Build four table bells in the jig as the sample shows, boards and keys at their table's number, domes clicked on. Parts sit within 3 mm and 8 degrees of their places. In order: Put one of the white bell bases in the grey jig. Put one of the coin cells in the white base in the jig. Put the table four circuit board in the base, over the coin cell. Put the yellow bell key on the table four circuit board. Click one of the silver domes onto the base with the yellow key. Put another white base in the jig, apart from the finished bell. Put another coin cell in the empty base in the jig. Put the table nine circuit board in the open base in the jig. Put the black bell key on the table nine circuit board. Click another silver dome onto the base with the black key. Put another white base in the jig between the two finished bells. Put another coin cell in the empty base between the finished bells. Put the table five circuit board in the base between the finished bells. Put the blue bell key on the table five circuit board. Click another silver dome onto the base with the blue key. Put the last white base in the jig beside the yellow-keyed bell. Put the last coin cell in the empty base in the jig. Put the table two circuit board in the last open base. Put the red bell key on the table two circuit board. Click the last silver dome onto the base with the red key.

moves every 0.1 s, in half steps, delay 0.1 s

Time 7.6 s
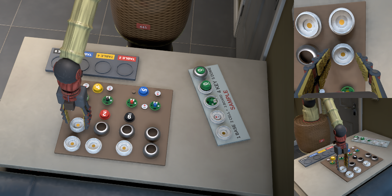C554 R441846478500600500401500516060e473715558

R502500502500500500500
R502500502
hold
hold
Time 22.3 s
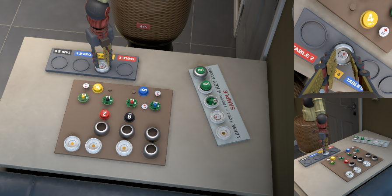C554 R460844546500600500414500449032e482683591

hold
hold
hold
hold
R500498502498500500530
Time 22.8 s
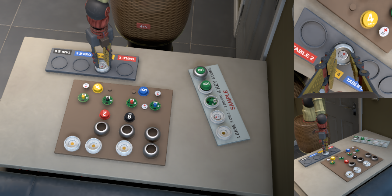C554 R460844546500600500414500449031e482683591

hold
R500496502
hold
hold
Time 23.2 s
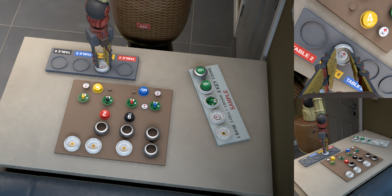C554 R460844546500600500414500449031e482683591

hold
hold
hold
hold
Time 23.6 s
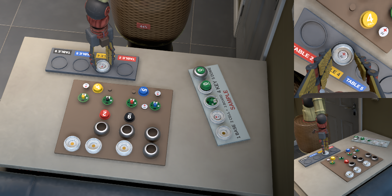C554 R460844546500600500414500449059e482683591

hold
R500498502
R500500502
R500502502
R500504502
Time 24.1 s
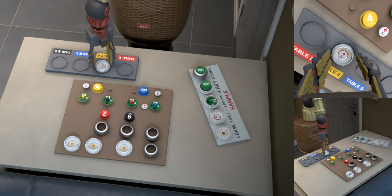C554 R460844546500600500414500449061e482683591

R500504502
R500504502
R500502502
hold
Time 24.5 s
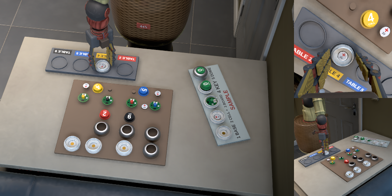C554 R460846546500600500414500449061e481684590

hold
hold
R500498502500500500480
hold
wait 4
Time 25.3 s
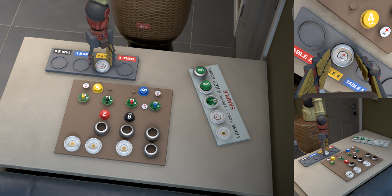C554 R460846546500600500414500449058e481684590

hold
hold
hold
R500496500500500500492
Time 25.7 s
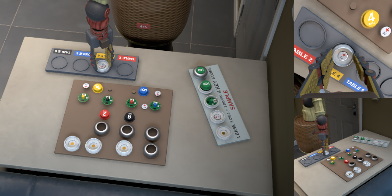C554 R460846546500600500414500449048e481684590

R500496500500498500500
R500496500500490500500
R500496502498484500500
R500496502498484500500
